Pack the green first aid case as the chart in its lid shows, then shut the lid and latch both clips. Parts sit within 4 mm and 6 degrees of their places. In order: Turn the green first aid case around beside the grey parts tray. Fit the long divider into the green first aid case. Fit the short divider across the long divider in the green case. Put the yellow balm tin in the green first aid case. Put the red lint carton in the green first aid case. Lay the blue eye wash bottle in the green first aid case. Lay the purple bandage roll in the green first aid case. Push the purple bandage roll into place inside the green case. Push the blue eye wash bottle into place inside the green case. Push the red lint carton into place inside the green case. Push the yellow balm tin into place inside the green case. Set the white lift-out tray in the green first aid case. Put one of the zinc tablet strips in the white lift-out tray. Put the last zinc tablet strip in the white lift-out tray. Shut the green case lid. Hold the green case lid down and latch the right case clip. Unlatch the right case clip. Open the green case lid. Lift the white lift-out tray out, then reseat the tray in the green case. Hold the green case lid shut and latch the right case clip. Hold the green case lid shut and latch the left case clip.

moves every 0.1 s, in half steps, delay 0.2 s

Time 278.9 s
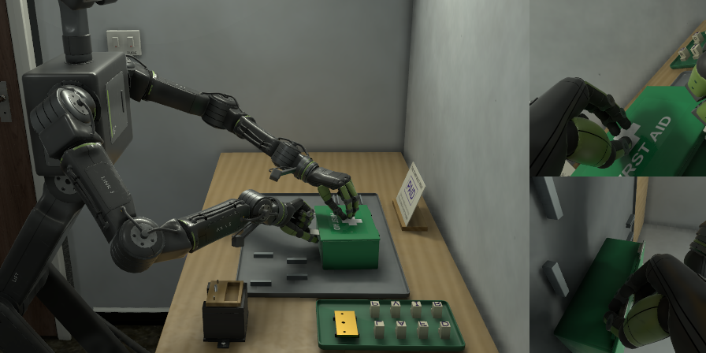C521 R525680608580560502499499600000t517537623i517551622m507544563r490541557l479540552e431648535 L547671622541587473429549550011t515469625i524443625m506443625r490460566l478461559e464624707

Rt500509497i501493497r500502499 L492464532t500505500
Rt499505499i500497499 L488460551500500500500t501488500
Rt499500501i500501501 L486464569t502480498e489462560
R497496502t499501500 L485466575t501480498
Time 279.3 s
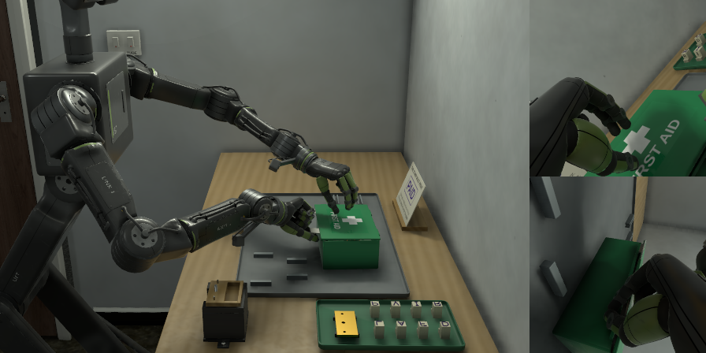C521 R525680609580560502499499600000t517539622i517550622m507545563r490542556l478541551e431648535 L545665627541587474428549550028t513486627i524443625m506443625r490460566l478461559e463619714

R497490502499502498500i500499501m500500501l500500501 L480474575t501487498
R498484501498502497500t499503499i500498500 L476480573
R498478501498502494500t499505499i500496499 L474482573
R501468502500502493500t499498502i499506502m500499511r500497510l501497508 L473484568
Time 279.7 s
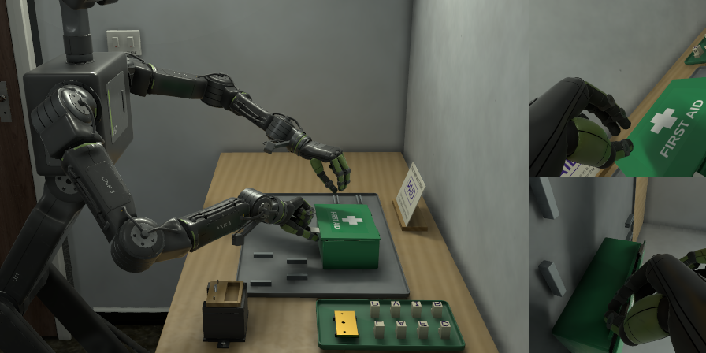C521 R525679609580559501500499600000t516538623i517551624m507545563r490543556l478542551e431648535 L542659643541587474428549550007t515465625i524443625m506443625r490460566l478461559e457613728

R500476500499500496500 L481490544
Rt499498501
Rr500500502
R499498498i500501500r500500501 L499498498
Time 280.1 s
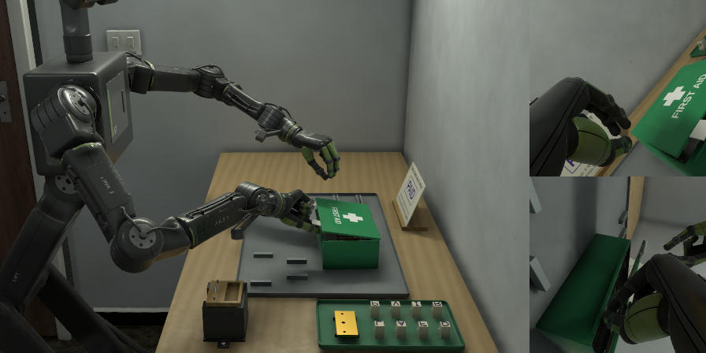C521 R525674609582557500500500600000t516536625i516556626m507543573r490540565l479539558e431648535 L537657655541587474428549550006t515464625i524443625m506443625r490460566l478461559e452610736

R499492498501500497500 L496496508
R499484498499500496500 L490494518
R502478499500500493500 L485494529499500498500
R506470498502500492500 L485494536
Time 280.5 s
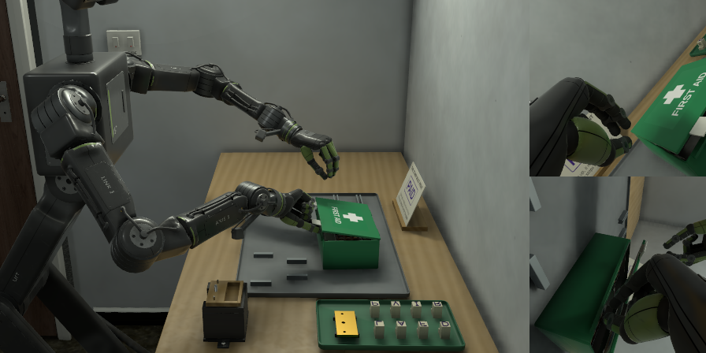C521 R526673609583556500500500600000t515536624i516557626m507544574r490540566l479539559e431648534 L537657656541587474428548550006t515464625i524443625m506443625r490460566l478461559e451609738

R511464498501500490500 L487494538499502498500
R515456497500500488500t499500500 L486492533
R521450498500500488500 L489496524
R528448498500500486500 L495498511
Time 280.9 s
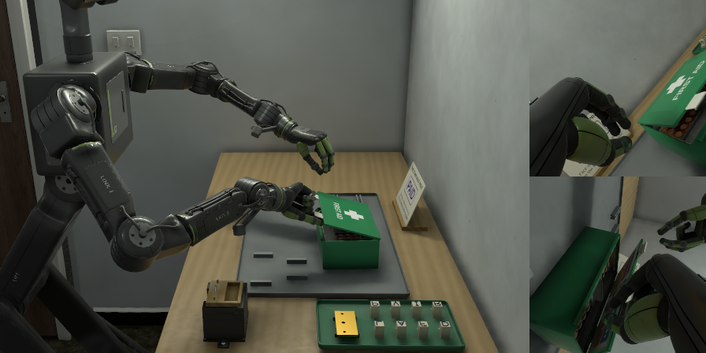C521 R528667608586550500500500600000t515536624i516557626m507544574r490540566l479539559e432646534 L534656663542587473429550550006t515464625i524443625m506443625r490460566l478461559e446608743

R533450500500500486500
R539452498500500486500
R547456498500500488500
R549460499500500488500
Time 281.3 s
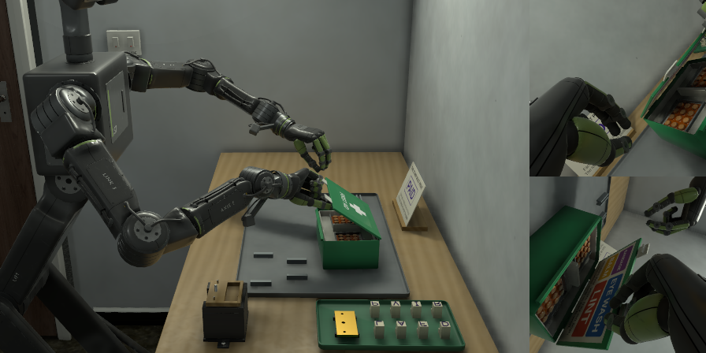C521 R535656608591541500500500600000t515536624i516557626m507544574r490540566l479539559e436643535 L534656666541587473429550550006t515464625i524443625m506443625r490460566l478461559e445607744

R552466499501500490500
R554472498500500493500
R551478497
R545484499501500497500
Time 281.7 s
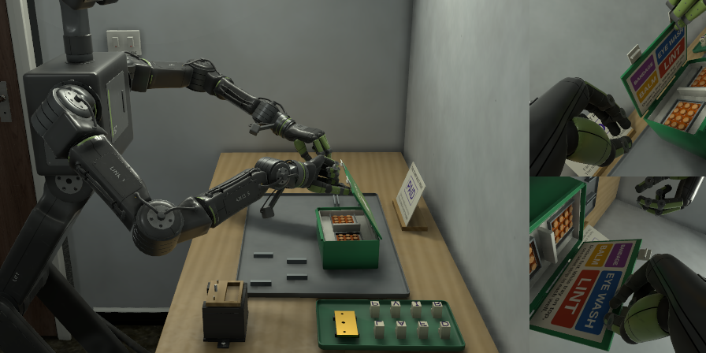C521 R546648608594534500500500600000t515536624i516557626m507544574r490540566l479539559e444637538 L534656665541587473429550550006t515464625i524443625m506443625r490460566l478461559e445607744

R539488498
R535492499
R531494499
R528496498
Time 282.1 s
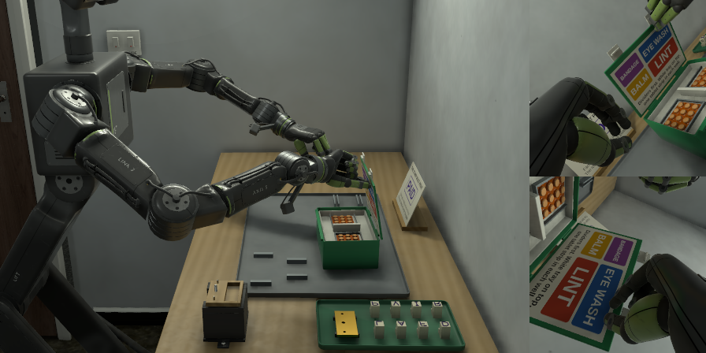C521 R557645608594533500500500600000t515536624i516557626m507544574r490540566l479539559e451631542 L534656665541587473429550550006t515464625i524443625m506443625r490460566l478461559e445607744

R523498499
R522498497t501500500
R516498499
R509498499501500502500t500498500i499502500
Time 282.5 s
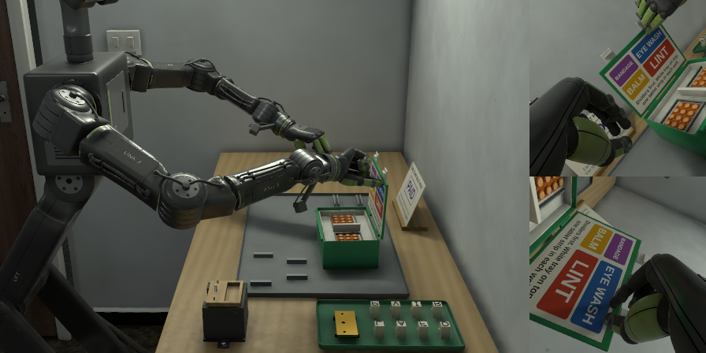C521 R563645608594533500500500600000t515536624i516557626m507544574r490540566l479539559e454628545 L534656666541587473429550550006t515464625i524443625m506443625r490460566l478461559e445607744

R492498491502500511500t500488500i499512500
R473498482500500522500 L496496498
R461500473499500532500 L496496498
R454500470500500536500
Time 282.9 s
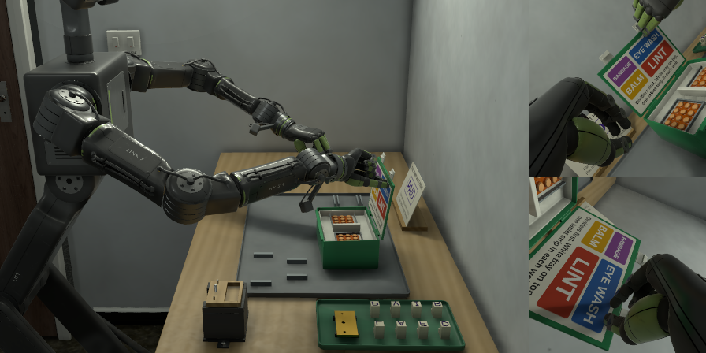C521 R564645607593538500500499600008t515531625i515563626m507544574r490540566l479539559e455626544 L534656666541587473429550550006t515464625i524443625m506443625r490460566l478461559e445607744

R454500470501500538500
R455502472502498539500
R455502472502498539500
R455502472501500538500
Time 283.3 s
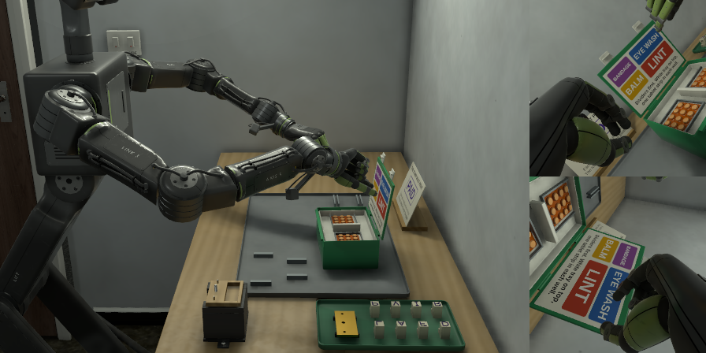C521 R555647601579561500500500600017t515524624i515569626m507544574r490540566l479539559e454621538 L533656665541587473429550550006t515464625i524443625m506443625r490460566l478461559e445607744

R457502471501500538500
R457502471501500538500
R462502475500500533500
R470502479502500528500
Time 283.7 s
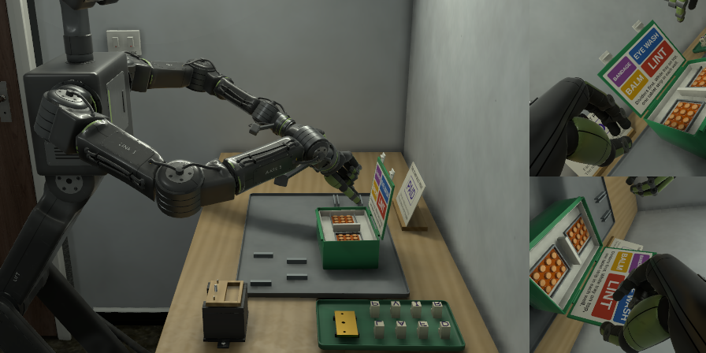C521 R545649595559581500500500600017t515524624i515569626m507544574r490540566l479539559e453617535 L534656665541587473429550550006t515464625i524443625m506443625r490460566l478461559e445607744

R480502484500500519500
hold
hold
hold
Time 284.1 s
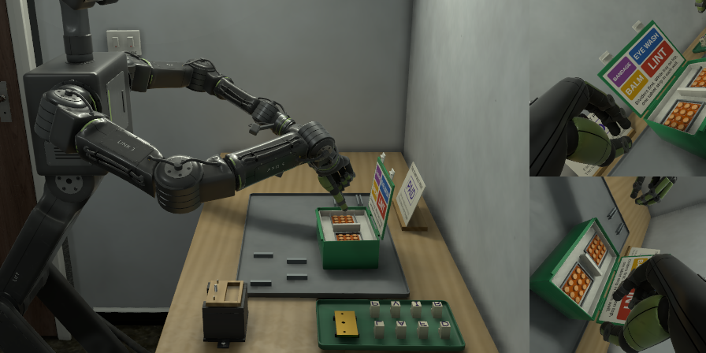C521 R539650591544590500500500600017t515524624i515569626m507544574r490540566l479539559e454616534 L534656665541587473429550550006t515464625i524443625m506443625r490460566l478461559e445607744

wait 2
R496498501 L496498498
hold
R496498498
hold
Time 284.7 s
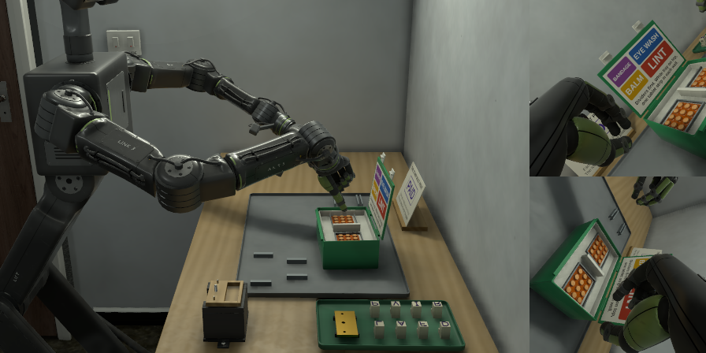C521 R539650591544590500500500600017t515524624i515569626m507544574r490540566l479539559e454616534 L533656665541587473429550550006t515464625i524443625m506443625r490460566l478461559e445607744

hold
Ri500501500
Rt500494501i500508501m499500507
Rt500483502i500520501m498507526
Rt500471500i503528500m497531545
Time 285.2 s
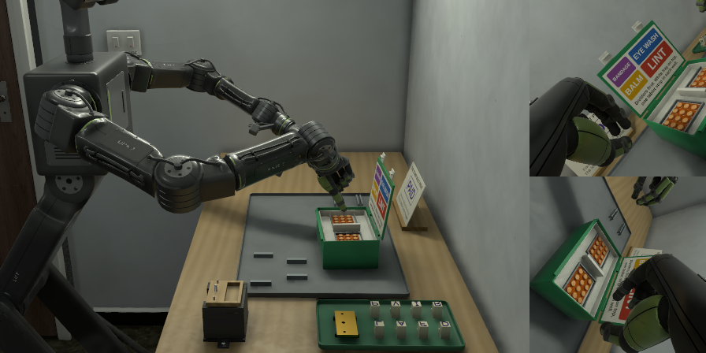C521 R539650591544590500500500600019t515523625i515571626m506544575r490540566l479539559e454616534 L533656665541587473429550550006t515464625i524443625m506443625r490460566l478461559e445607744

Rt500470498i507528498m499551544
Rt500478497i508518497m500549525
Rm503537507
Rm502518499
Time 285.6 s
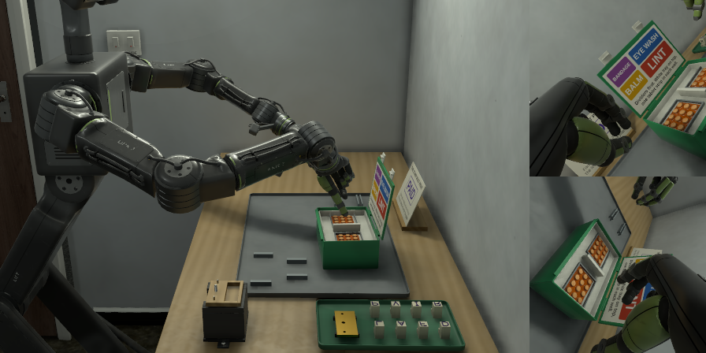C521 R539650591544590500500500600089t515491624i521603625m504588626r490540566l479539559e454616534 L533656665541587473429550550006t515464625i524443625m506443625r490460566l478461559e445607744

hold
hold
R499500506t500514501i500487501m500490500
R500504514499500498500t500517501i500485501m500487500
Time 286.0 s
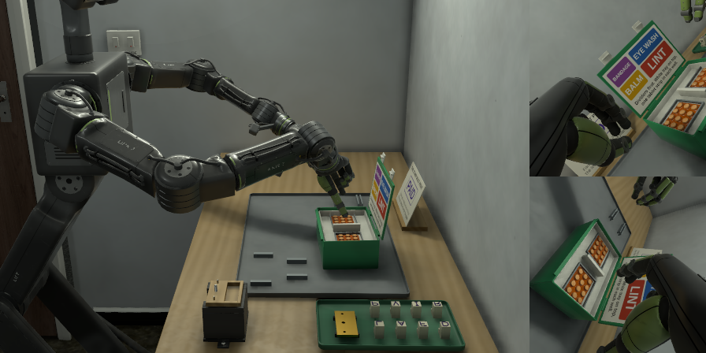C521 R539650591544590500500500600096t515488623i523605624m506606625r490540566l479539559e454616534 L533656665541587473429550550006t515464625i524443625m506443625r490460566l478461559e445607744

R502510525499500496500t500515501i500486500m500487500
R504512531t500512500i500489500m500488500
R503516537499500496500t500507500i500488500m500488500
R504516538499500496500t500507500i500494500m500488500e512504521
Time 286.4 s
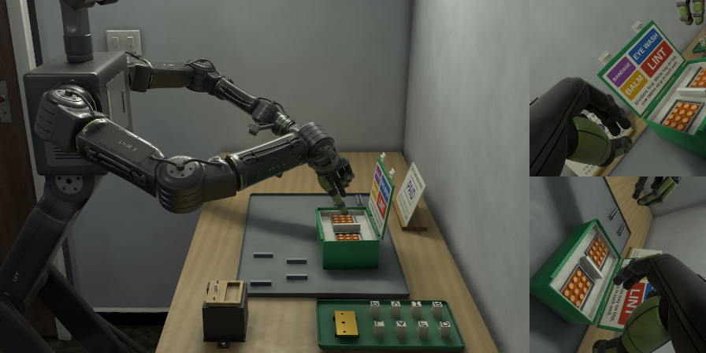C521 R540652596545589500500500600070t515505624i523588625m506591625r490540566l479539559e455617537 L533656665541587473429550550006t515464625i524443625m506443625r490460566l478461559e445607744

R505516540499500496500t500505500i500495500m500495500
R506516539499500496500t500504500m500496500
R505518540499500496500t500504500i500497500m500499500r500500499l500501500
R505518540498500494500t500502500i500499500r500501500
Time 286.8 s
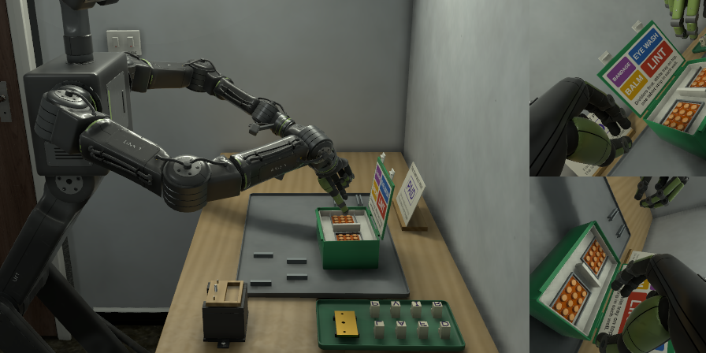C521 R542656604548588500500501600053t515512624i523580625m506581625r490540566l479539559e457618541 L533656665541587473429550550006t515464625i524443625m506443625r490460566l478461559e445607744

R504516538t500506500i500497500m500497500r500500499
R503516537499500496500t500500501i501500500m500499500r500500501
R505516533499500496500t500499500i500501500
R504516528t500504500i500495500m500495500
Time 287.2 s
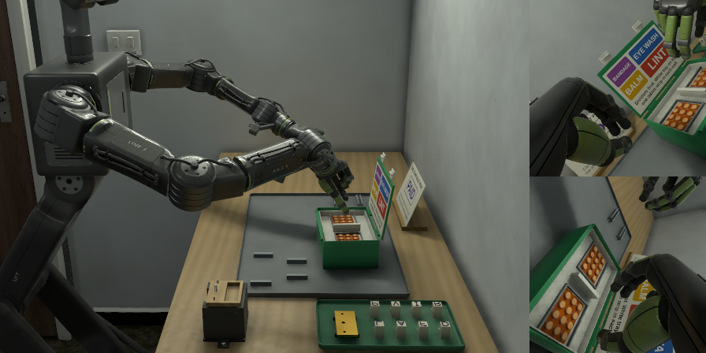C521 R543661613551586499500501600046t515517624i524578625m506578625r490540566l478539559e459620547 L533656665541587473429550550006t515464625i524443625m506443625r490460566l478461559e445607744

R504516521501500497500i500495500
R504514517i500495500
R504514514t500505500i500495500m500496500
R504514514t500503500i500498500m500499500r500500499
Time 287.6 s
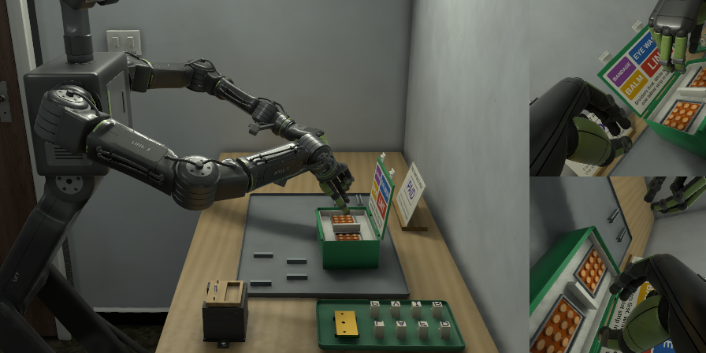C521 R545664618553585499500501600039t515520625i524574625m506574625r490540566l478539559e460622552 L533656665541587473429550550006t515464625i524443625m506443625r490460566l478461559e445607744

R505514511t500508498i500496499m500496499r500500498l501500499
R505514511t500503500i500498500m500498500r500500499l501500500
R505514511t500508498i500495499m500495499r500500498l500500499
R503512512t500501500i500499500m501500500r500500501l500500501
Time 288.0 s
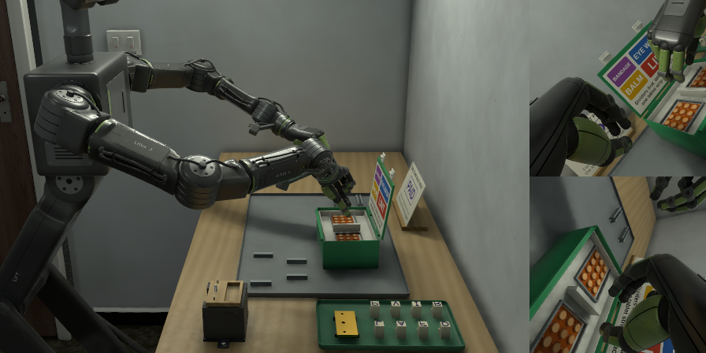C521 R546668621553585499500501600029t515526624i524570625m506570625r490540565l479539559e460623556 L533656665541587473429550550006t515464625i524443625m506443625r490460566l478461559e445607744

R501508509t500497500i500501500
R501504504m500502501
Rt500496501 L498496497
hold
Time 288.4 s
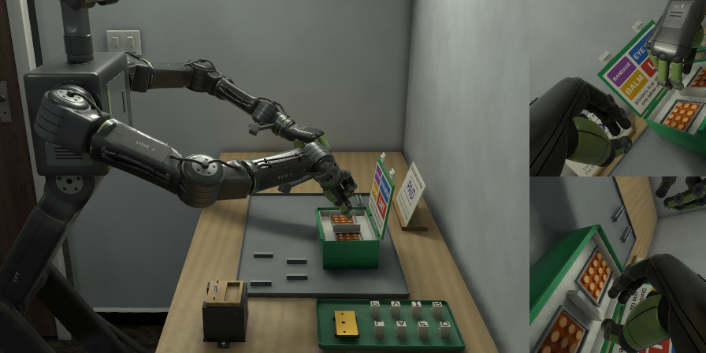C521 R547671624553585499500501600029t515525624i524569625m507570625r490540566l479539559e461624560 L533656665541587473429550550006t515464625i524443625m506443625r490460566l478461559e445607744

hold
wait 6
R496502498t500505500i500496500m500495500
R496510498500502500500
R496518498t500505500m500495500
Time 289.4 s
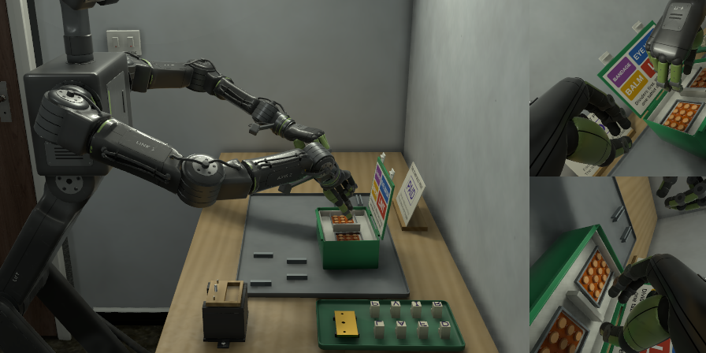C521 R547671624553585499500501600031t515524624i524570625m506570625r490540566l479539560e461624560 L533655665541587473429550550006t515464625i524443625m506443625r490460566l478461559e445607744

R496522498t500501500i500501500m500499500
R496522498t500505499i500498500m500497499r500500499l500500499
R496520501501502497500t500503500i500496500m500497500r499500500l500499500
R496518501i500496500r499500500
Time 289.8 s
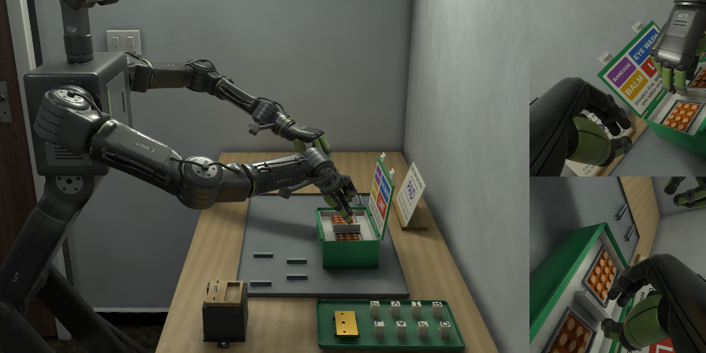C521 R547675623552585499500501600022t515529624i524567625m506565625r490540566l479539560e460626561 L533655665541587473429550550006t515464625i524443625m506443625r490460566l478461559e445607744

R496516498500500500500t500501500i499500500m500499500r500500501
R499510498t500508498i499497499m500496498r500500498l500501499
R497506499t499500500i500500501m501500500r501500500l501500500
Rm500501500
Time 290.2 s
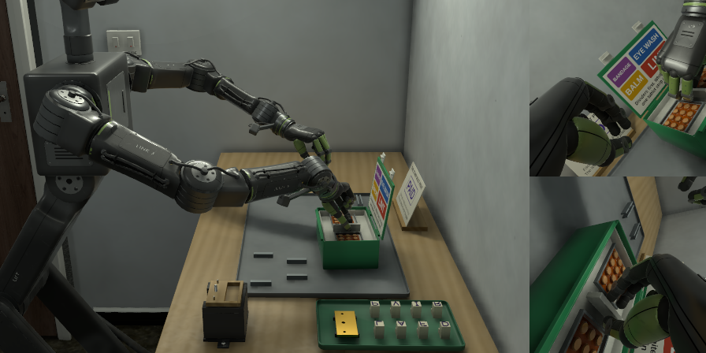C521 R547679624553585498501501600015t515532624i523562625m506562625r490540566l478539560e459628562 L533655665541587473429550550006t515464625i524443625m506443625r490460566l478461559e445607744

R496502498t500496501i502503502m500502501r500500501
hold
Ri502504501
Ri501505501
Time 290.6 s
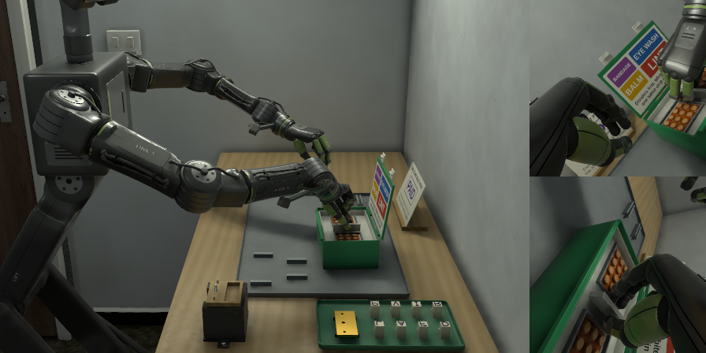C521 R547680624553585499501501600014t515532624i524560625m506562625r490540566l479539560e459628562 L533655665541587473429550550006t515464625i524443625m506443625r490460566l478461559e445607744

R497502499t501501500i500501500
R498502501t501506499i499498500m500497499r500500499l500501499
R497502502t502510497i499495499m500495498r500500497l500500497
R497502502t502512497i499495499m500495498l501500497
R498500501t501510497i500496499m500496499r500500497l501500497
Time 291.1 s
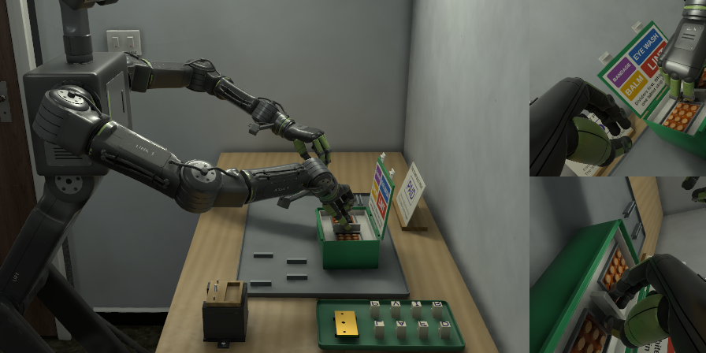C521 R547680624553585498501501600008t515536623i523557625m506560624r490540565l479539559e459628562 L533655665541587473429550550006t515464625i524443625m506443625r490460566l478461559e445607744

Rr500500497l501501497
Ri500496499m500498500
Rt501510497r500500497l500500498
Rm500498499r500501497l500500498
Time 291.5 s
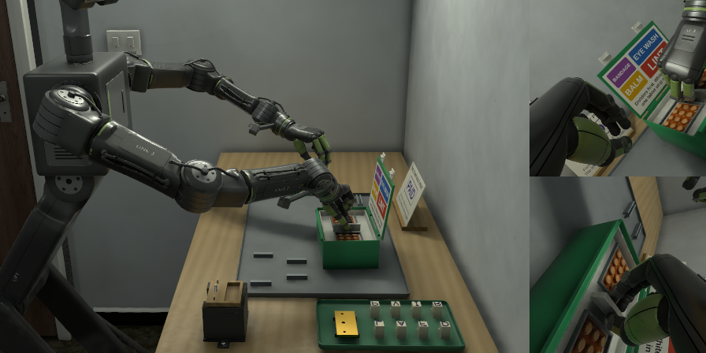C521 R547680624553585498501501600004t515537623i523556625m506557624r490540561l479540554e459628563 L533655665541587473429550550006t515464625i524443625m506443625r490460566l478461559e445607744

hold
hold
Rr500501498l500501498
hold
hold
Rr499501499l500501499
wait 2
Rr500502499
R496498501
R496496501
R496492501
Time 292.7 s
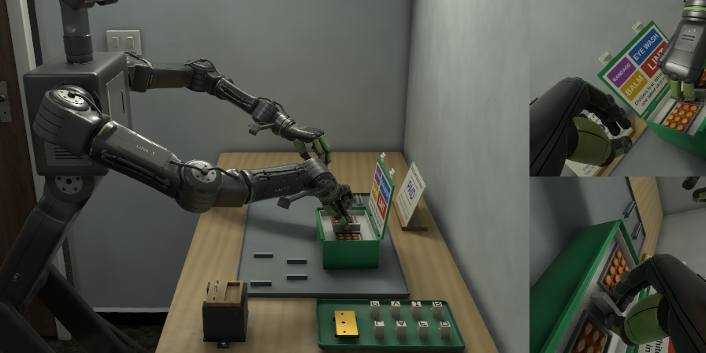C521 R547680624553585498501501600004t515537623i523556625m506556623r490543556l478542551e459628563 L533655665541587473429550550006t515464625i524443625m506443625r490460566l478461559e445607744

R494490499
R496486498t501509498m500498500
R497484499t501506498i499497499m500499500
R497484499
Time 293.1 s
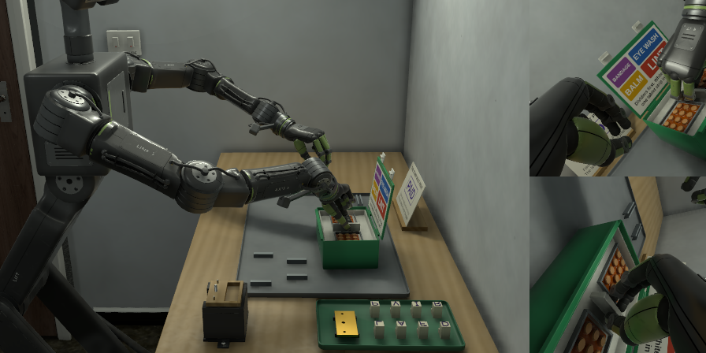C521 R547679624553585498501501600004t515538623i523556625m506557624r490543556l478542551e459628562 L533656665541587473429550550006t515464625i524443625m506443625r490460566l478461559e445607744

R497484499e503488498
R497486499t501507498i500496499m499497499
R496486498
R496486498
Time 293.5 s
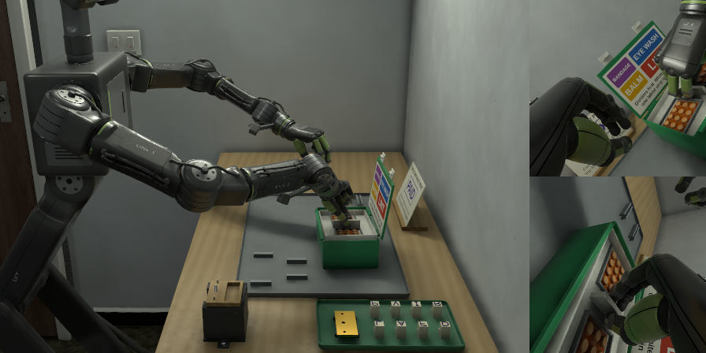C521 R547677624553585498501501600005t515537623i523556625m507558624r490543556l478542551e460626561 L533655665541587473429550550006t515464625i524443625m506443625r490460566l478461559e445607744

R496484498
R496484498
R496486498
R499486498t501508498i499495498m500496498
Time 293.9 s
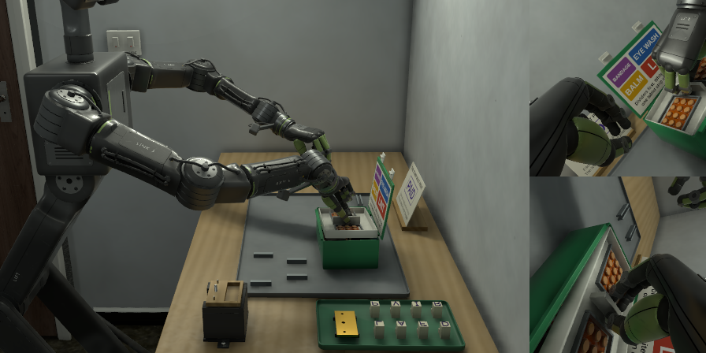C521 R547674624553585498501501600004t515537623i524556625m506558625r490543556l478542551e460625560 L533655665541587473429550550006t515464625i524443625m506443625r490460566l478461559e445607744

R499486498t501509497m500495498
R497486499t501511497i498494498
R496486498
R496486498
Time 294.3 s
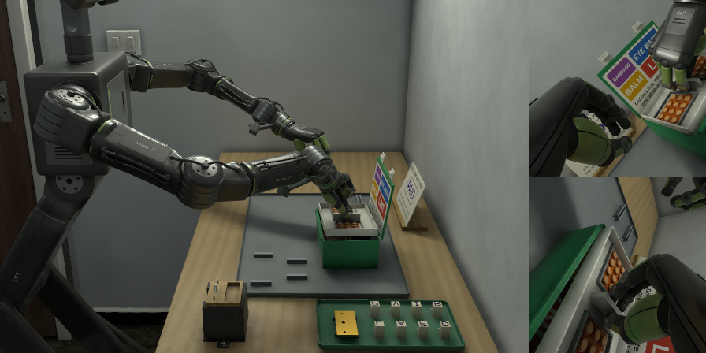C521 R547672624553585498501501600004t515537624i524556625m506557624r490543556l478542551e461624559 L533655665541587473429550550006t515464625i524443625m506443625r490460566l478461559e445607744

R496486498i499493498
R496488498
R497490499
hold
